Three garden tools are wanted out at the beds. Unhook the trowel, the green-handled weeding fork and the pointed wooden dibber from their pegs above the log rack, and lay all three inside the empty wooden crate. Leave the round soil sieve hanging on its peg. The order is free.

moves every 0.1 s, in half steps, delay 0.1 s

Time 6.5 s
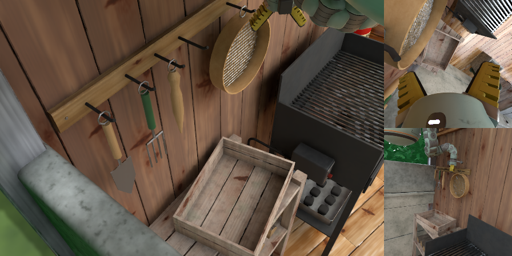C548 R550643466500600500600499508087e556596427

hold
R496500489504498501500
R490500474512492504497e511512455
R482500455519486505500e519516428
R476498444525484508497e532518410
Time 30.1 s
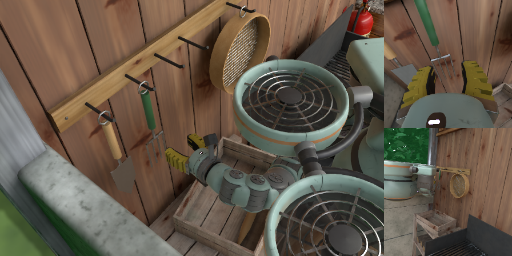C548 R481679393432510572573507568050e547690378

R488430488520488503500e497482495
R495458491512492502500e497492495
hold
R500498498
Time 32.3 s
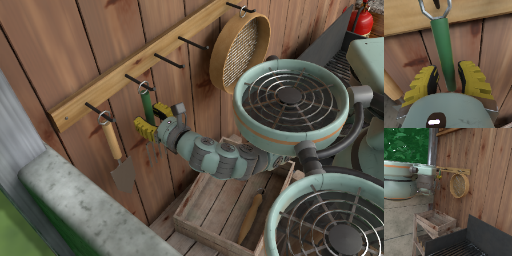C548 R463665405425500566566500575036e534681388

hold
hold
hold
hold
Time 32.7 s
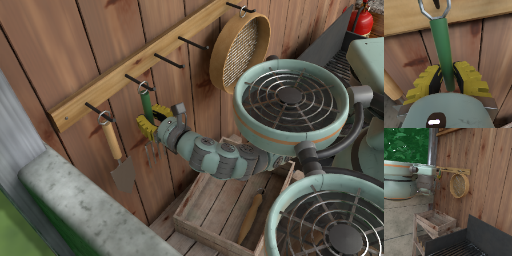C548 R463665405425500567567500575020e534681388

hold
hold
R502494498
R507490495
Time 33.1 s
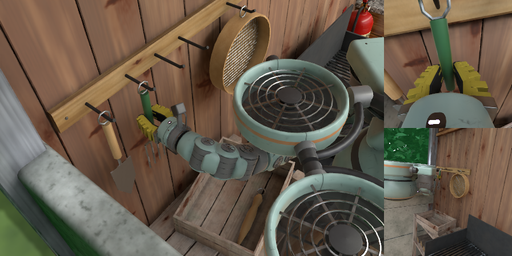C548 R463665405425500567567500575019e534681388

R512490490
R516494486
R521496483
R521496483
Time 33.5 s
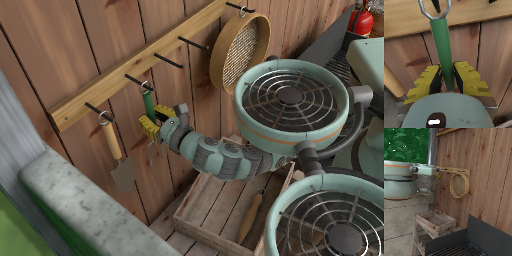C548 R465663403425500567567500575019e536681387

R521492483
R521490481
R525488479
R528490476
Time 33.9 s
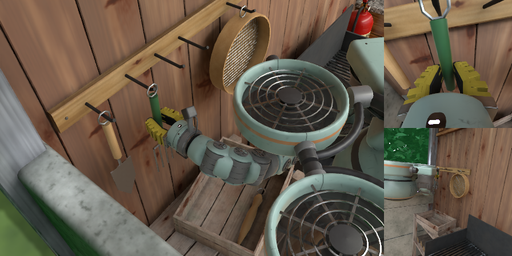C548 R469662400425500566566500575019e539681385

R533506468496502501500
R537528465492506501500
R537562467484510500500
R531588478476516498500
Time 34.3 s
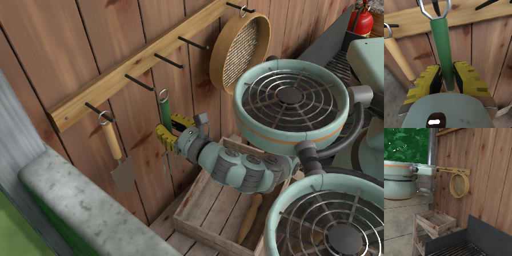C548 R477664394426502568568502574019e543682380

R529606492472518498500
R532610501468520497500
R535610509466520497500
R538608516466520497500
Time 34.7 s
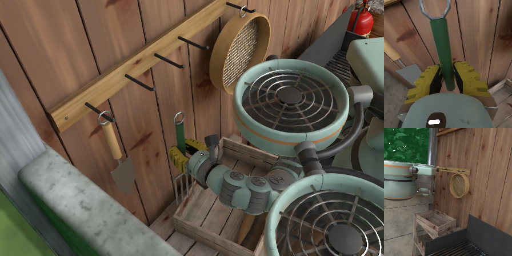C548 R483684391435517574576515564019e547690375

R541602524466520499500
R545596527466520499500
R546594531466520497500
R547590535466518497500
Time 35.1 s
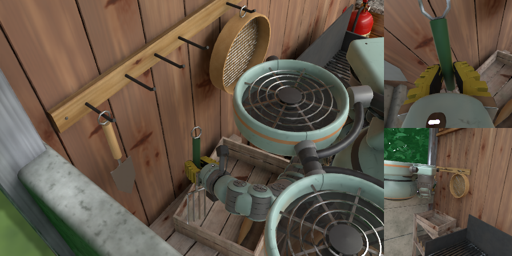C548 R492706396446537576584528547019e552702375

R547586539464518497500
R548584542464518497500
R546582543464518499500
R546582543466518499500
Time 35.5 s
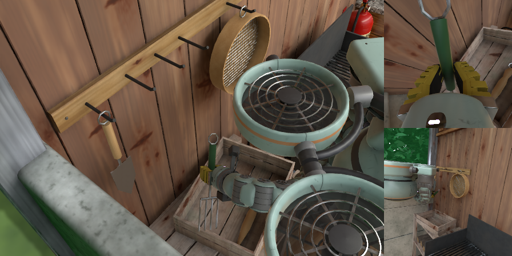C548 R502724405457557570590535527019e560711377

R546582545466518497500
R544580545464516497500
R542580545464516497500
R540580542464516497500
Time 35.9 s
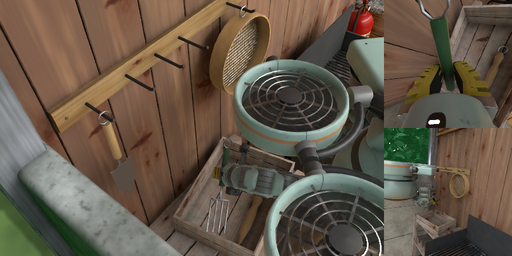C548 R511742415466574558593538505019e566717382

R537580540464516497500e515526535
R535582539464516499500e506536543
R531584537464516497500e503536547
R528584532465516493500
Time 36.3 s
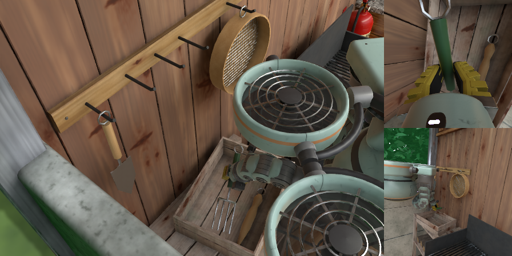C548 R520759424474588540593534484019e569723389

R524584528466514487500
R521586523468514485500
R517588521468516483500
R514588516468518483500
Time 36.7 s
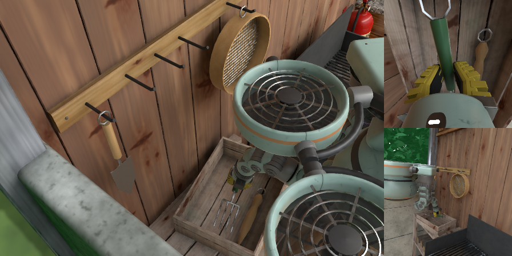C548 R525778430485597520592521467019e567729400

R508578511474516486500
R505568507479512489500
R503552505489506492500
R501538504497502495500
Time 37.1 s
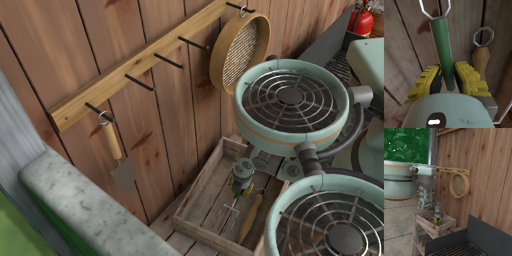C548 R527795432497600501589503455019e563735412

R498526502500500498500
R498520500500500498500
R500510502500500498500
hold
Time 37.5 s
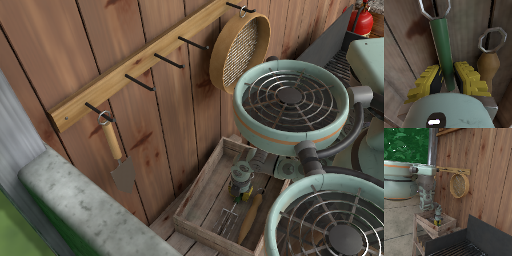C548 R526802432500600500589500454019e561738416

hold
hold
R500500498500500500524
hold
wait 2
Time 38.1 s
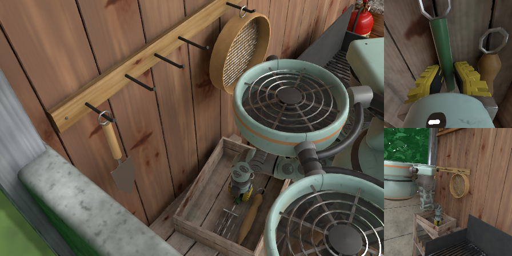C548 R526803432500600500589500454019e561739416

hold
hold
hold
hold
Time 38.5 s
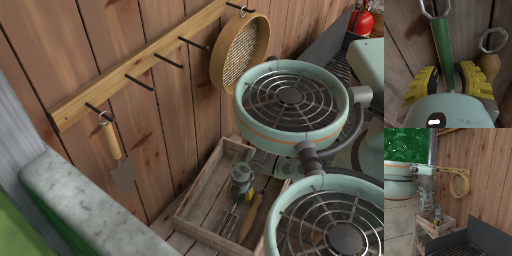C548 R526802432500600500589500454039e561738416

R498486500502498500500
R496464499506496503500
R494442497513490506500
R493428493521484509500
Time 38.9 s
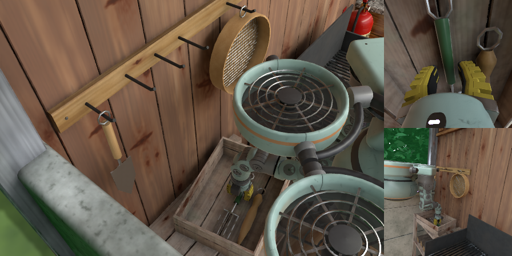C548 R526798432499600503589502455039e562737414

R488420488527478512500
R482416487528476514500
R480414483530476515500
R477414480530478513500
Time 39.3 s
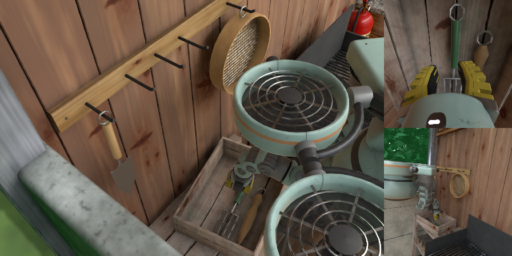C548 R524781431488597520594517471039e565731403

R475416478530478513500
R471418476530476513500
R468418473532476515503
R466418471532476515500
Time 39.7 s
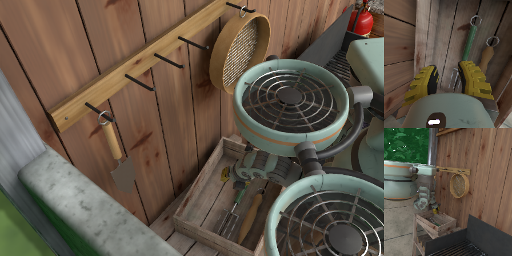C548 R519764426475590537595530492039e568725393

R464418470530478515505
R460418468530478515500
R459420466530476513500
R459420464532476513500
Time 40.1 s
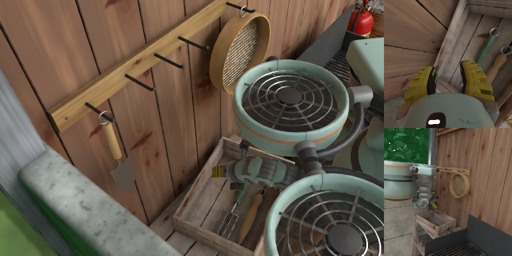C548 R511747419459577549591539515046e569722386

R457418465530478515503
R455422463530476515500
R451420460530476515500
R453422461530476515500
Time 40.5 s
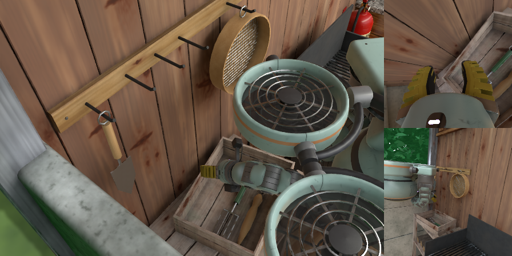C548 R502730411443560556582541539050e567718381

R453422461530476515500
R451422460530478515500
R452422458530478515500
R452420458528476514500
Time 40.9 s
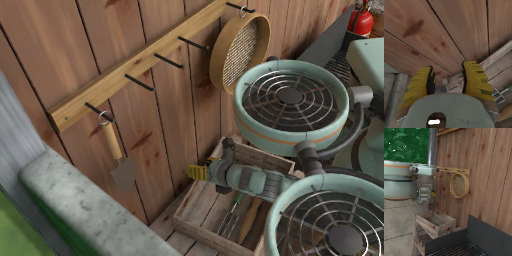C548 R492714403429541556570538560050e564715378

R452424458529476512500
R451422460528476514500
R452420458530476515500
R454422459530476515500
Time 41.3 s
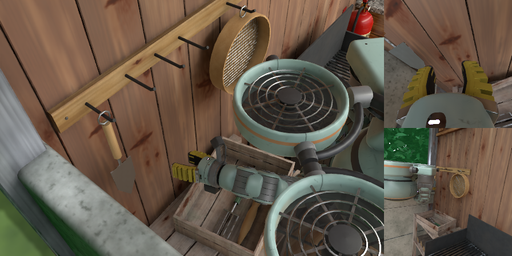C548 R482697393416523550555530578050e558709376

R451418460530476515500
R453422461530474513500
R455418463528474514500
R457420463528474514500
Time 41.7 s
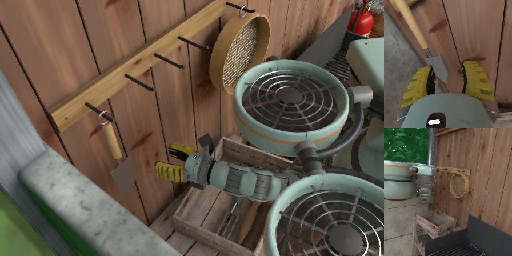C548 R472680384407504538538516591050e551703377

R462426468527478512500
R471438476523482509500
R480462483515488506500
R491480493
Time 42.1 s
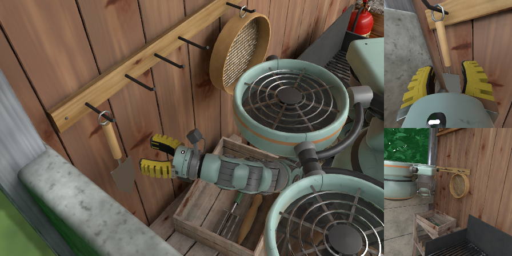C548 R465666378403491524524501597050e545696381

hold
R500502500500498500500
hold
hold
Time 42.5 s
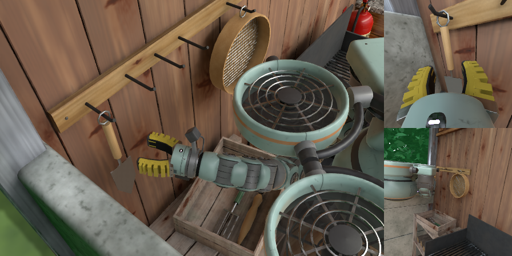C548 R465665377403489522522500597050e544694382

R483506506500500500497
R464510513
R446508520
R439504519500500500492
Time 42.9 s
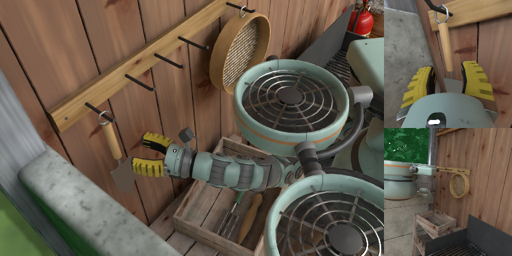C548 R460666379403490522523500597049e541694383

R439498519
R445494516498500500495
R458492514
R468494509
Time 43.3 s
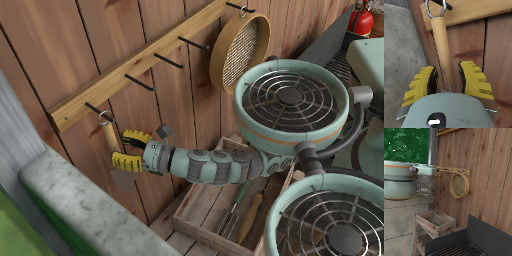C548 R447666382403490523523500597041e533687388

R483500504
hold
hold
R500500500500500500460
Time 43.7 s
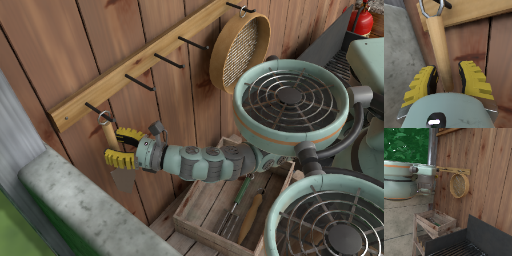C548 R444666383403490522522500597041e530683389

hold
hold
hold
hold
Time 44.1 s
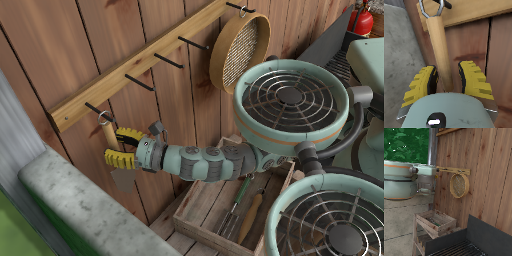C548 R444666383403490522523500597039e530683389

hold
hold
hold
hold
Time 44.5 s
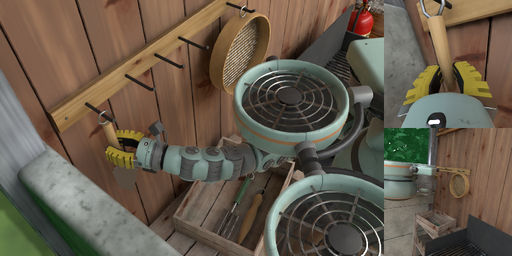C548 R444666383403490522523500597021e530683389

hold
hold
hold
R502494498
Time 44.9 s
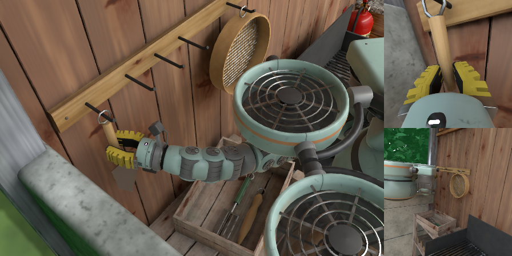C548 R444666383403490522523500597019e530683389

R505490495
R512490490
R516494484
R519496483
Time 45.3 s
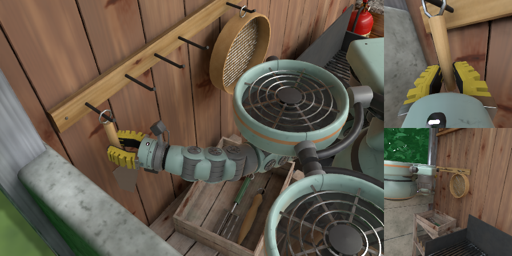C548 R446665381403490523523500597019e531682388

R521494481
R520494485
R520494485
R523490483e511498494
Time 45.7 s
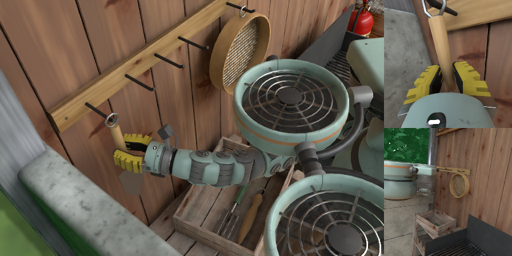C548 R451663378403490522523500597019e533684386

R527490482
R539494482
R553508486496502499500
R563532497488508498500
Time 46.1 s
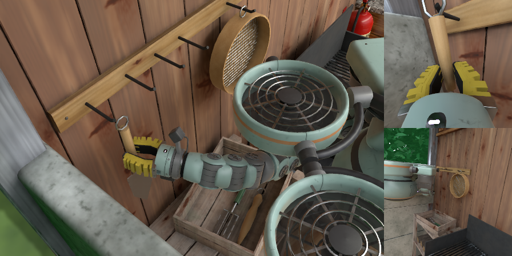C548 R458662375403490523523501597019e537685384

R568554504480514497500
R568574516474520496500
R563584527470522496500
R558586535468522495500
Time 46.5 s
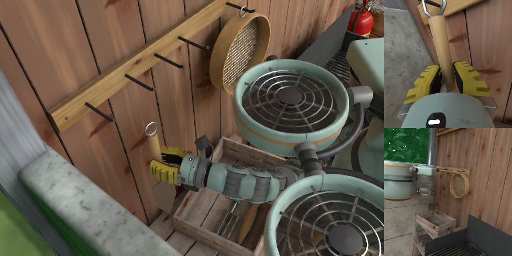C548 R472674377406497533533515593019e549697377

R555584538468524495500
R554582544468524495500
R550580548468522495500
R547578551466522495500
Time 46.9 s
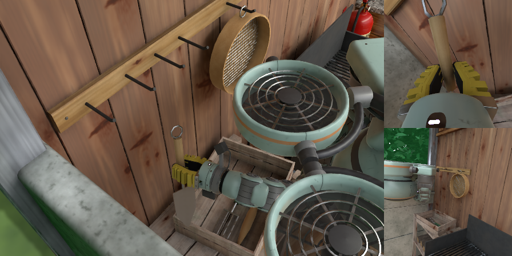C548 R483692387412510547547533582019e559708374

R545578553466522495500
R542576557466522495500
R540576558468522495500
R538574558468520495500
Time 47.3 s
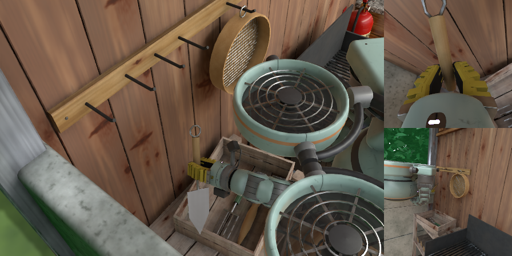C548 R492708399421526555560549563019e566716375

R536574558467520493500
R531572561467520493500
R529572561466520495500
R529574561466520495500
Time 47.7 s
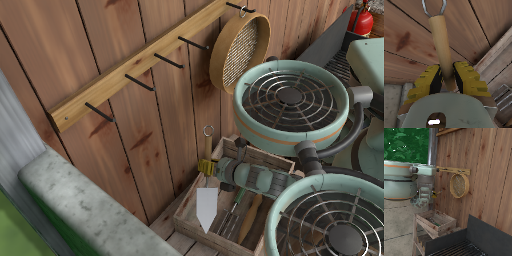C548 R499723412430543558570558541019e570720379

R526574558467518493500
R522576558467518493500
R520574556466518495500
R521576552466518495500e496504530
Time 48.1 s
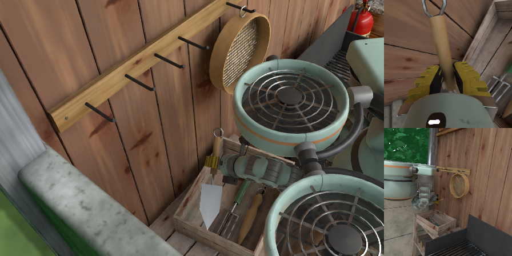C548 R504739424440559554577562516019e572724386

R519576549467518493500e493502531
R515576547467518493500e486514538
R514580542467518493500e485528546
R513580538467518491500e481524548
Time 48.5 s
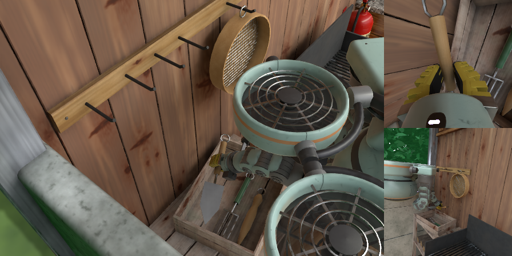C548 R508756435450574545580559491019e570726393

R511580536467516489500e477516547
R510580530468516485500
R510582528470516483500
R507584521474516482500
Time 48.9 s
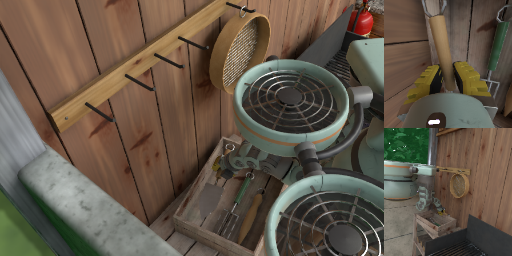C548 R510773441463587532582547468019e565730403

R507588519478514483500
R506582511486508486500
R505572507495504491500
R504554503499502494500
